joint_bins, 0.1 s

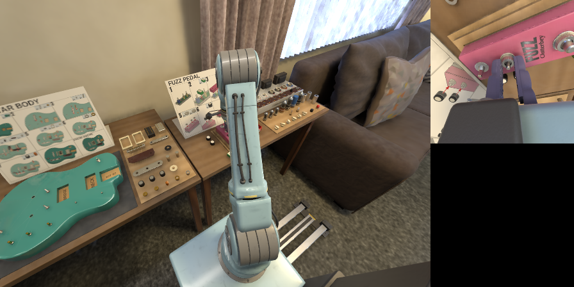R joints 23 38 -8 98 -6 52 51, 527 -258 868, 0 1 -100, -99 17 0, 15. Torso joints 459. Camera 8 142 1447, 58 -37 -73, -54 -84 0

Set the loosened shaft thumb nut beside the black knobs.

137 127 141 129 118 127 92 1 128
